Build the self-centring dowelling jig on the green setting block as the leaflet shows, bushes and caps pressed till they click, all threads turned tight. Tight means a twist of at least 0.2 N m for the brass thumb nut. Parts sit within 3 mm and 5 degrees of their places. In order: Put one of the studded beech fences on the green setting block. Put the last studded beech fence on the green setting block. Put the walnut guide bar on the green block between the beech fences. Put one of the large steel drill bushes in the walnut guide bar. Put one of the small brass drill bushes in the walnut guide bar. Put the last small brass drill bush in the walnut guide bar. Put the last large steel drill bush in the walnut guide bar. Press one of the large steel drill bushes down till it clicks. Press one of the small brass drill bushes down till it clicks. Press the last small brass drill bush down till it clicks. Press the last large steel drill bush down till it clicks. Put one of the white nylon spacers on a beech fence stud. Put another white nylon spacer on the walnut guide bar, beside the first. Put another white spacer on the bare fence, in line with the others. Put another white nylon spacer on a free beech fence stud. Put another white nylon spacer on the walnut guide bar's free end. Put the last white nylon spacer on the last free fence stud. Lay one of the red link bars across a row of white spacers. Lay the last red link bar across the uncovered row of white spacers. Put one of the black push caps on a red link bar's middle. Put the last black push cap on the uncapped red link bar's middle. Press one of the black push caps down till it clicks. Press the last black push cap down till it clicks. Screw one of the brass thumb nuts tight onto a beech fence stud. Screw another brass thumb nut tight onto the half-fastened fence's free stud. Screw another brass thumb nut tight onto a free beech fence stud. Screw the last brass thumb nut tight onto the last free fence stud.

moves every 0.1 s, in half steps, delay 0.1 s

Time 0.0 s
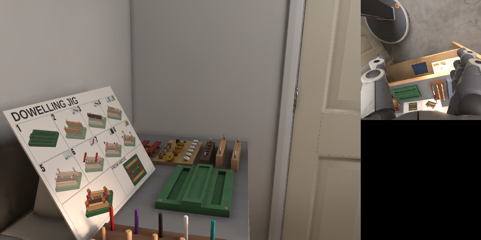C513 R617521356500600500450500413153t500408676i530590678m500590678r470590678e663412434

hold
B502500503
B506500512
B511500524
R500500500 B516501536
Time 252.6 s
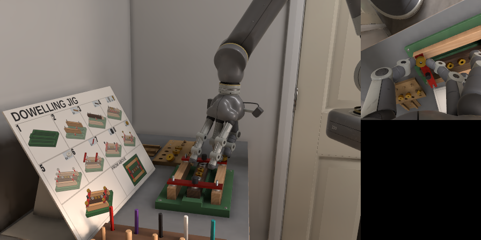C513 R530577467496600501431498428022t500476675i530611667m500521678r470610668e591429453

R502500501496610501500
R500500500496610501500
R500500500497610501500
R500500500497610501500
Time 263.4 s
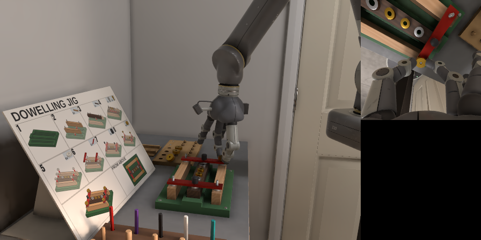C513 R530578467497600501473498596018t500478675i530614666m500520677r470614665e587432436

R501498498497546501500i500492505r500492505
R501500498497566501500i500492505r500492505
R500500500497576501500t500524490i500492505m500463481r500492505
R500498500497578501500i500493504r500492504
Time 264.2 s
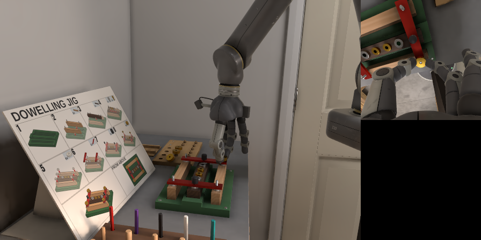C513 R530578466496600500559502580018t500478675i530599675m500519677r470597675e586436426

R500500500500528500500i500498501m500466483
R500500500498518499500i500497501
hold
hold
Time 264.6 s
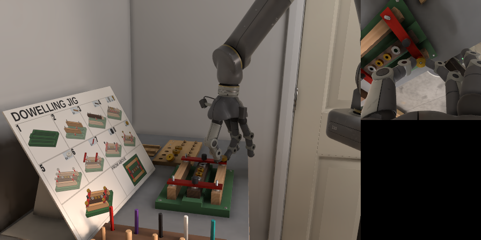C513 R530578466497600501577502564019t500478675i530596676m500520677r470594677e585438422

Rt500517493m500474488
Rt500506498i500501500m500491497
Rt500499500m500501500
Rt500498500m500502500
Rt500497500m500503500
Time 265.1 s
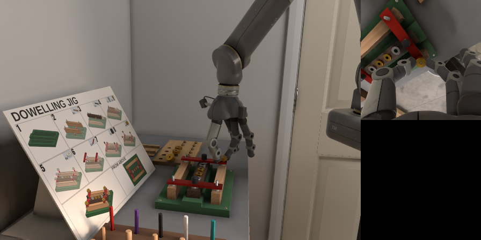C513 R530578466497600501577502564021t500477676i530595676m500521678r470594677e585438422

Rt500496500m500503500
Rt500495500i500514492m500505500r500515492
Ri500519489m500504500r500519489
Ri500523486r500520488
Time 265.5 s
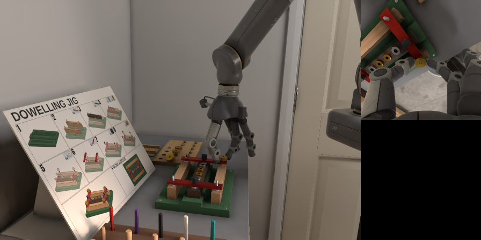C513 R530578466497600500577502564031t500472676i530601673m500526678r470601673e585438422

Ri500517488r500516489
Ri500511492r500512491
Rr500508493
Ri500504496
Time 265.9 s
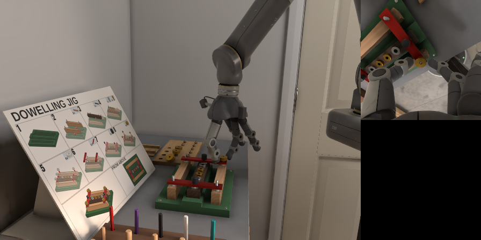C513 R530578466497600500577502563034t500470676i530621660m500527678r470621660e585438422

hold
Rr500502499
Rm500499500
R500498500502496501500t500504499i500499501m500493498r500498502
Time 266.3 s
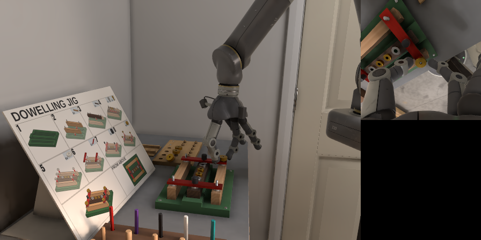C513 R530578466497600500577502564034t500470676i530624657m500527678r470625657e585438422

R500498500502484501500t500501500i500501500m500499500r500499500
R502500501500456500500t500506499i500497503m500491498r500497503
R501500503502430501500t500500501i500500499m500502501r500502499
R499500502503420499500
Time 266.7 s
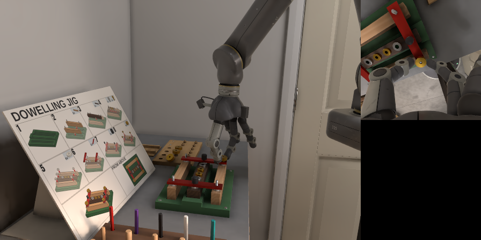C513 R530578467496600501560502580025t500473675i530623659m500522677r470623658e586436425

R500498500503422499500i500504496m500505501
R500500500502452501500t500499500i500503497
R500500500i500503497m500501500r500502498
hold
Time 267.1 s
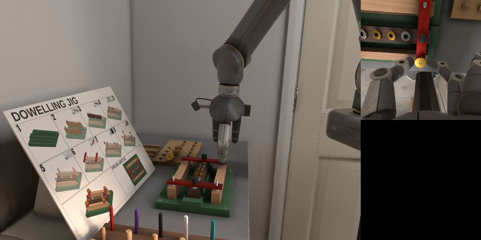C513 R530578467496600501518500598031t500472676i530620661m500526678r470623659e587433432

Ri500503497
Rt500504500i500506495m500496500r500502498
R500500500500500500500t500505500
Rt500505500m500496500
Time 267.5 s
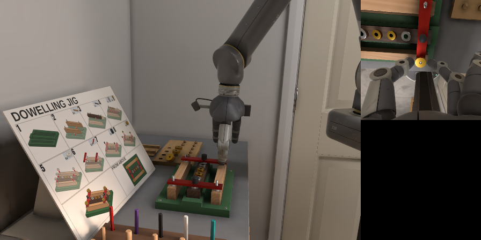C513 R530578467496600501519500598028t500473676i530620661m500525678r470622659e587433432

R499500497t500502500m500495500
Rt500507498m500490497r500502498
R500500500500508500500t500521491i500497503m500469485r500499501
R500500500498520499500t500533483i500493506m500452471r500495504
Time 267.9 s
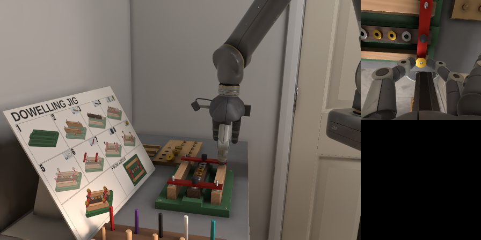C513 R530578466496600501519500598022t500477676i530624657m500522678r470622660e587433432

R500500500498532499500t500533482i500491508m500452470r500492506
R500498500498542499500t500533483i500492506m500452471r500491507
R500498500500542500500i500492506r500492506
R500498500499538502500t500533483i500494505m500450470r500492505e498508476
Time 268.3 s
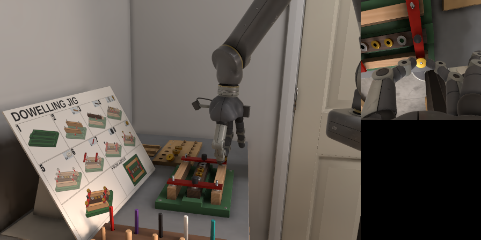C513 R530578466497600501543501590020t500478675i530613667m500521677r470614666e586435429

R502498501497528501500m500450469r500495503
R499498502497518501500t500533483i500499500r500496503
R497500503500508500500i500498501m500453471r500494503
Rt500532484i500495503m500454472r500495503
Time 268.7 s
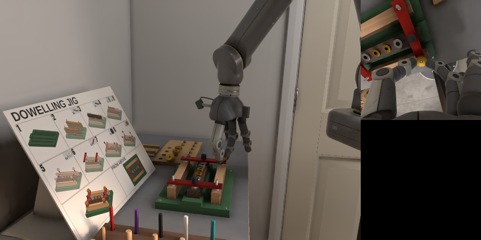C513 R530578466497600501559501581018t500478675i530608670m500520677r470607671e586436425

Rt500531484i500494503m500455473r500501499
Rt500530485i500495503m500455474
Rt500523490i500498501m500465483r500506497
Rt500508497i500502499m500487495r500501500
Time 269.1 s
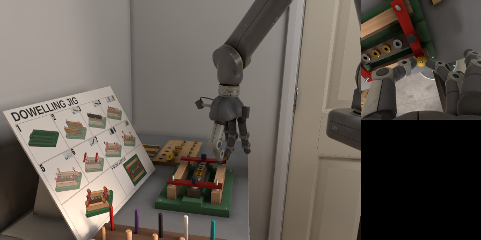C513 R530578466497600501559501581018t500478675i530602673m500520677r470602674e586436425

Rt500499500i500503498m500501500r500497502
Rt500498500m500502500
Rt500497500m500502500
Rt500497500m500503500
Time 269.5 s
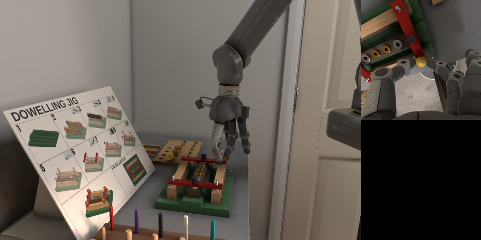C513 R530578466497600501559501580024t500476675i530605672m500523677r470600675e586436425

Rt500497500i500505497m500503500r500505497
hold
R500498500t500498500i500510493m500502500r500511493
R500488500t500498500i500512491r500510493
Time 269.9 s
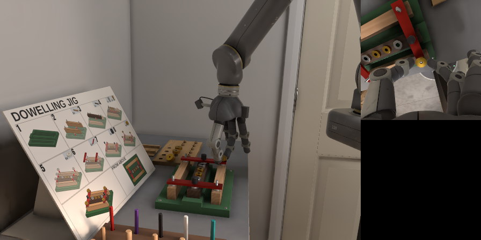C513 R530578466497600501559501581030t500473675i530609669m500526678r470604673e585436425

R499478502500498500500i500512491r500514489
R488474517500482500500i500509493r500509493
R471474534500462500500i500506495m500501500r500509493
R456482552499440497500
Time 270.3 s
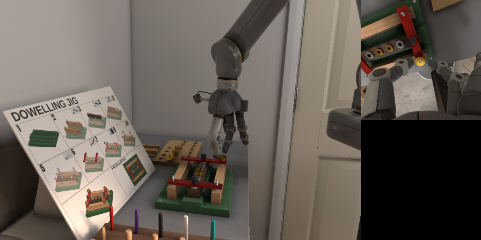C513 R528573469496600501551501586032t500471675i530622659m500526678r470613667e587435427

R448492562499420497500r500505496
R448498564500410500500r500505496
R451498561500408500500r500505496
R452498557500406500500r500505496
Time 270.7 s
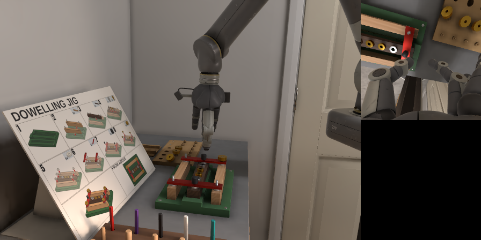C513 R517571482498600499492501600033t500471675i530624657m500527678r470617663e580436439

R453500555502406501500r500505496
R455500554502406501500r500505495
R455500554502406501500r500504496
R452506557502408501500r500504496
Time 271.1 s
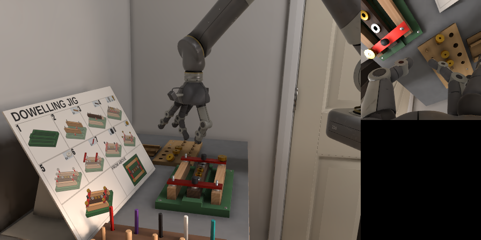C513 R505571496500600499421501561033t500471675i530624657m500527678r470621660e570441454

R451516559502412501500
R459528551502424501500
R467538539501438503500
R482538521499458502500
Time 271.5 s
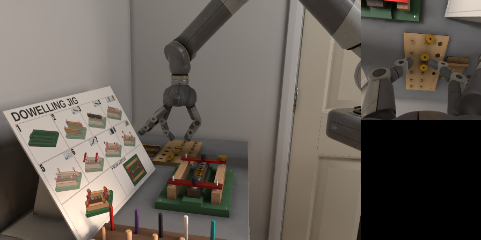C513 R496576506501600500401501512033t500471675i530624657m500527678r470621660e565447464

R493532508502474501500
R499518502501488503500
hold
hold
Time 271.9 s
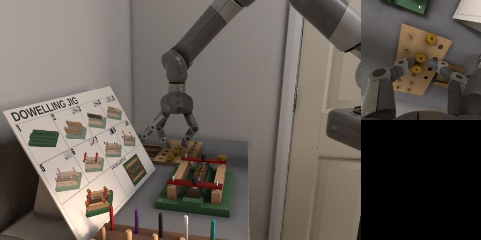C513 R495582509500600500400500494033t500471675i530624657m500527678r470621660e561451469

hold
R499506497
R499512497
R500520500
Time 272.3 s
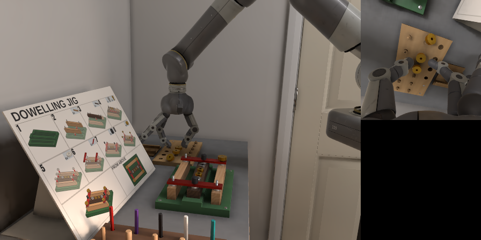C513 R495582508500600500400500495033t500471675i530624657m500527678r470621660e561451469

R500522500
R500520500
R500514500
R500508500
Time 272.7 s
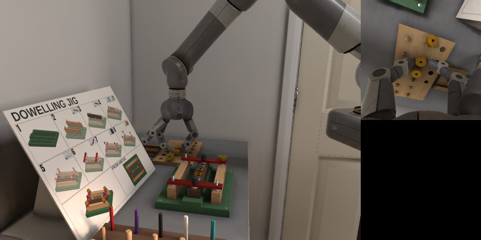C513 R495587508500600500400500495033t500471675i530624657m500527678r470621660e560454469

hold
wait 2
Rt500504500m500496500r500504497
hold
hold
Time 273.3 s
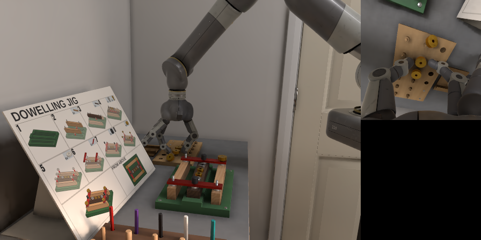C513 R495587508499600500400499495032t500472675i530624657m500527678r470622660e559454469

Rt500504501m500496501
Rt500500501m500499500
Rt500502500i500496503m500496499r500496504
Rt500502499i500493506r500493506
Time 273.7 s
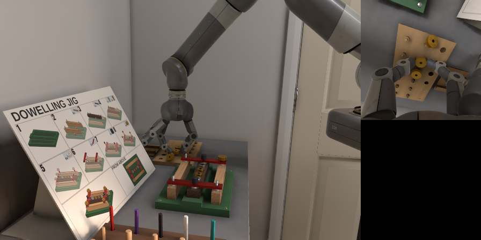C513 R495587508499600500400499495024t500475676i530624657m500523678r470625657e559454469

Rt500504499i500492506m500495499r500493506
R500494500i500493506r500495504
R500486500t500503499i500493505r500496503
R500470500500498500500r500496503
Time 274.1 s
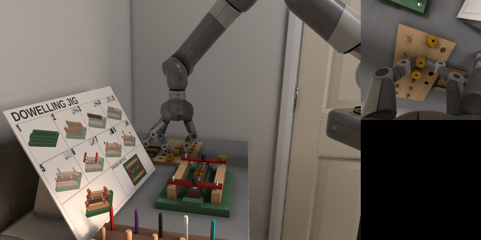C513 R495587508500600500400500495022t500476676i530616664m500522678r470618663e559454469

R500450500501496498500r500496503e517480487
R502436494501486498500i500498501r500497502e524472485
R506430483500470500500e534464489
R511436470500456500500
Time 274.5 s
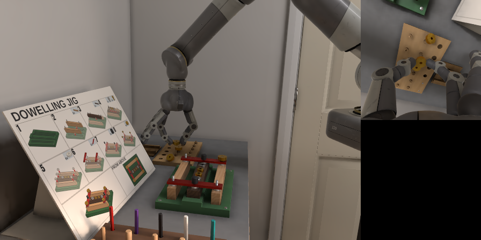C513 R495577508500600500401500489022t500476676i530611667m500522678r470614666e563449467

R514450454501448498500r500498501
R521468435499440497500
R524482421499426497500
R528492414501414498500
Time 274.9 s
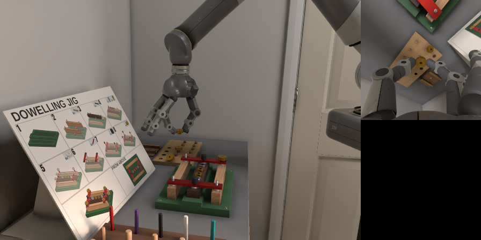C513 R498566498500600500413500452022t500476676i530610668m500522678r470611667e572441464

R528498410501408498500
R528500410501404498500
R529500413501402498500
R528500414501402498500
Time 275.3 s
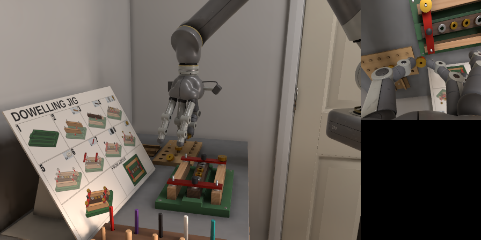C513 R504565478500600501465501406022t500476676i530610668m500522678r470611668e580435461

R526500414500402500500
R527500412500402500500
R530498411500402500500
R532500405500404500500
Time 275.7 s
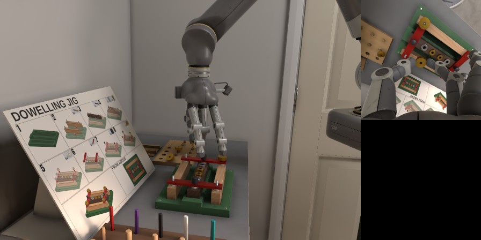C513 R510565459499600502540503408022t500476676i530610668m500522678r470611668e586431459

R531500401500406500500
R531502401500412500500
R530504404500426500500
R525508422500446500500
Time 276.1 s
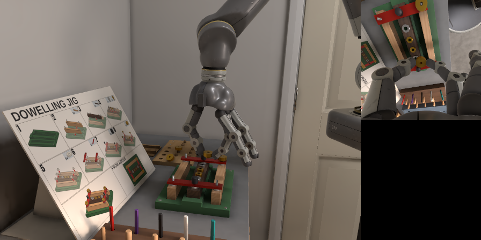C513 R518565434497600502594503465022t500476676i530610668m500522678r470611668e590429455

R515512450498468499500
R508510477498486499500
R502504494498496499500
hold
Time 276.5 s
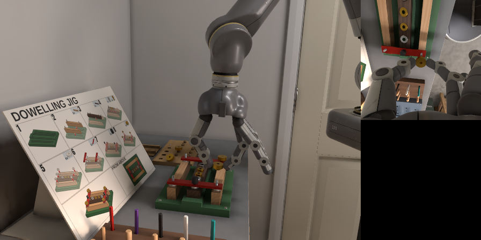C513 R521567425497600501599503486022t500476676i530610668m500522678r470611668e589430453

hold
R499508502
R499516502
R500524500
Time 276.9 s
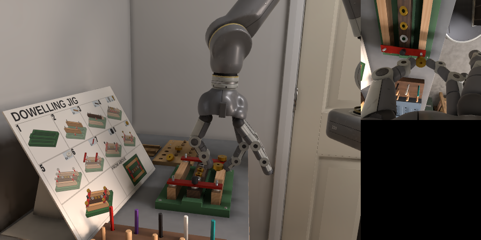C513 R521568425497600501599503486022t500476676i530610668m500522678r470611668e588430453

R502528501
R501526503
R499522502
R498516499
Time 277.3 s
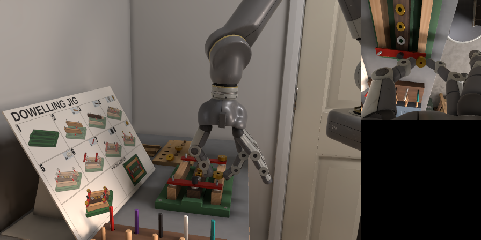C513 R521574425497600501599503486022t500476676i530610668m500522678r470611668e584432453

R501512498
R502506501
hold
R500500500
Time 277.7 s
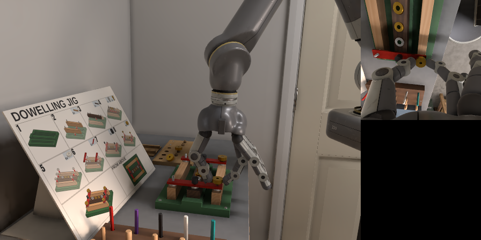C513 R521577425497600501599503486022t500476676i530610668m500521678r470611668e582433453

hold
R500500500499502502500
R500500500499512502500
R500500500500528500500
R500500500498560499500
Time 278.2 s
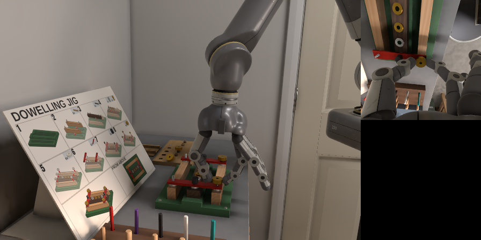C513 R521577425496600500598504482022t500476676i530610668m500521678r470611668e582433453

R500500500497592501500e509496469
R500500500497606501500
R500500500497608501500
R499500502496608501500
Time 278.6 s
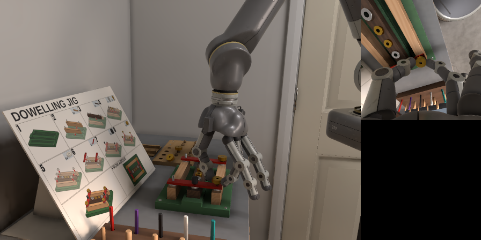C513 R521577425497600501562503421022t500476676i530610668m500521678r470611668e584433446

R500500500496608501500
R500500500497608501500
R500500500497608501500
R500500500497608501500
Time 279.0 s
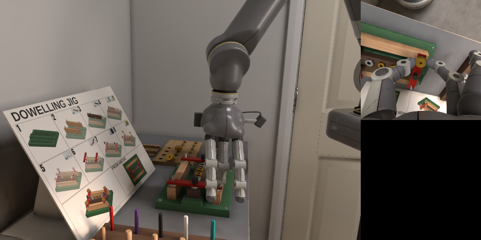C513 R521577425497600501483500402022t500476676i530610668m500521678r470611668e586432440

R500500500497608501500
R500500500496606501500
R502500501496606501500
R502500501497608501500e510502465
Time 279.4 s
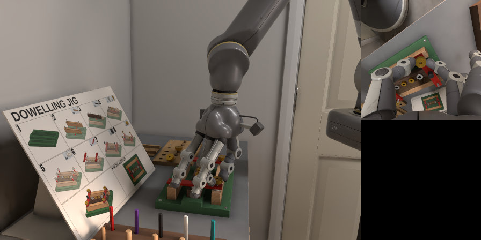C513 R521577425497600501421498438022t500476676i530610668m500521678r470611668e587433436

R500500500497608501500
R500500500497606501500
R500500500495606502500
R500500500495608502500
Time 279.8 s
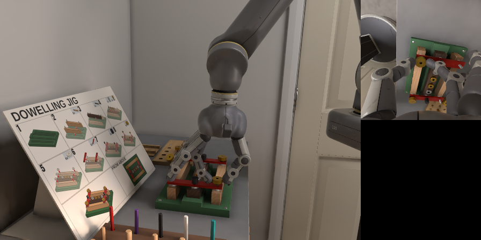C513 R521577425497600501401497517022t500476676i530610668m500522678r470611668e588433429

R500500500497608501500
R500500500497608501500
R500500500497608501500
R500500500496606501500e512514453
